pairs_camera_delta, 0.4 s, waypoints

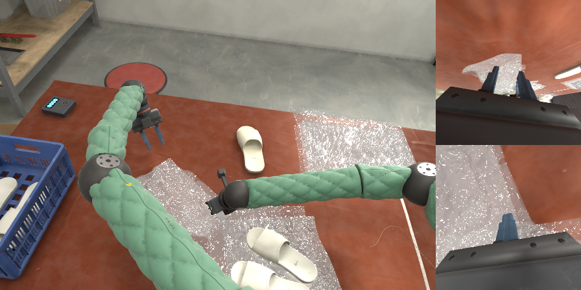R -13 208 1171, -35 29 89, 81 -38 44, 0. L -232 -3 1242, 32 89 33, 90 -39 19, 40. Camera 1004, 7 -69 -72

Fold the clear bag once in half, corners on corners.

R: position x=+0 y=+2 z=+2 rotation rx=-0.1 ry=+0.3 rz=-0.3 grip=+1 | L: position x=-8 y=+7 z=+1 rotation rx=-14.1 ry=-31.4 rz=-12.6
